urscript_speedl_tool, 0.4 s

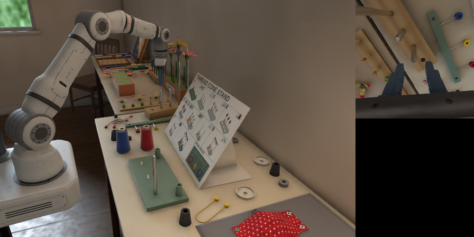R -79 398 1305, 0 100 -1, -2 -1 -100, 34. Base. Camera 576, 0 41 91, 100 -1 0

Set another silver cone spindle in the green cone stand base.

speedl(in_tool([-0.001, -0.008, 0.010, 0.00, 0.00, -0.03]), a=5)
rq_move(177)
set_base([0.000, 0.000, 0.000])
